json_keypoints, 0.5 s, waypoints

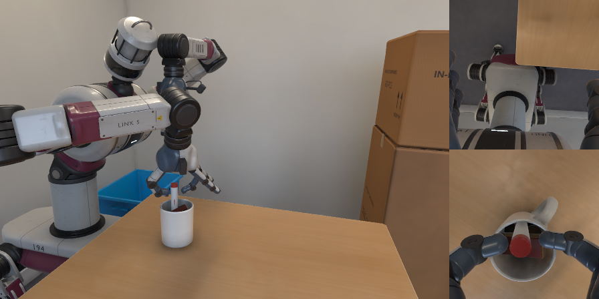R 556 -257 115, -17 26 -95, 79 62 3, 28, tips 0 -24 129, 23 99 133, 0 22 131, -23 100 131. L 459 -38 239, 0 0 -100, 0 -100 0, 126, tips 0 76 145, 23 -74 147, 0 -74 147, -23 -74 147. Camera 861 -934 428, -25 93 -26, 96 27 2
{"right": {"points": [575.4, -288.1, 229.4, 536.6, -271.4, 114.6, 574.6, -241.7, 116.2], "thumb": [0.0, -24.3, 129.1], "index": [23.0, 98.7, 132.6], "middle": [0.0, 21.6, 131.1], "ring": [-23.0, 100.3, 131.3]}, "left": {"points": [458.7, -38.4, 359.0, 459.1, -111.5, 239.1, 458.7, 34.6, 239.0], "thumb": [0.0, 75.7, 144.9], "index": [23.0, -74.1, 146.5], "middle": [0.0, -74.1, 146.5], "ring": [-23.0, -74.1, 146.5]}}

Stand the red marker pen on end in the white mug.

{"right": {"points": [575.3, -288.2, 270.1, 529.9, -276.7, 154.9, 581.1, -236.7, 157.1], "thumb": [0.0, -32.3, 129.1], "index": [23.0, 102.8, 128.7], "middle": [0.0, 30.5, 131.1], "ring": [-23.0, 101.5, 130.1]}, "left": {"points": [459.1, -38.4, 359.2, 459.3, -111.5, 239.2, 459.0, 34.6, 239.2]}}
